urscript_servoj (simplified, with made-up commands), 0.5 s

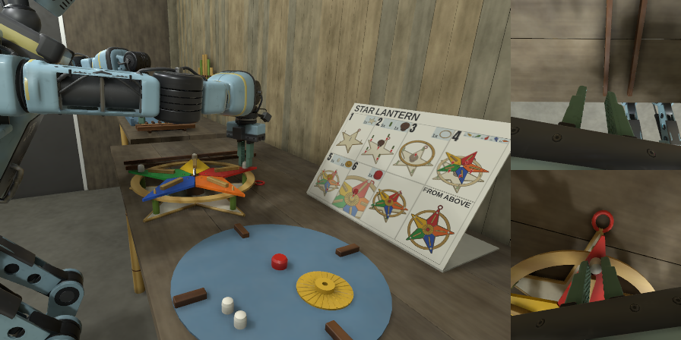R joints 115 8 -86 53 84 -90 15, 642 -72 77, 0 -1 -100, 49 -87 0, 17. L joints 129 74 -90 127 -83 96 -139, 396 337 158, -1 0 -100, -20 -98 0, 28. Torso joints 367. Base. Camera 265 -899 338, 43 85 -30, 90 -44 3
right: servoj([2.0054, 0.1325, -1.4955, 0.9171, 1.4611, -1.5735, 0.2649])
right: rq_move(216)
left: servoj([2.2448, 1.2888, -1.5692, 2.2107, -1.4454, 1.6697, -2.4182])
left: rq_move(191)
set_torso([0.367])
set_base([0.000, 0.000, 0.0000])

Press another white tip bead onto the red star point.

right: servoj([1.9918, 0.1297, -1.4978, 0.9108, 1.4526, -1.5615, 0.2530])
right: rq_move(255)
left: servoj([2.2444, 1.2856, -1.5694, 2.2057, -1.4453, 1.6700, -2.4202])
